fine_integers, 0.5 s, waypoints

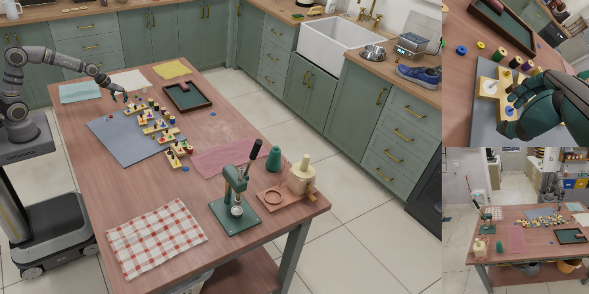R 544 -49 82, 1 0 -100, 91 -42 1, 29, tips 13 18 104, 20 60 105, 5 60 105. Base. Camera 243 -1625 1084, 39 65 -65, 88 -48 4
54395,-4856,8192,26482,16873,133,2933,1272,1823,10429,1958,6006,10511,491,6026,10550,0,0,0

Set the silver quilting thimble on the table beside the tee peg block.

43575,-8140,6742,27442,15300,1,2922,1285,1798,10431,1953,5951,10508,488,6032,10546,-6,-2,0
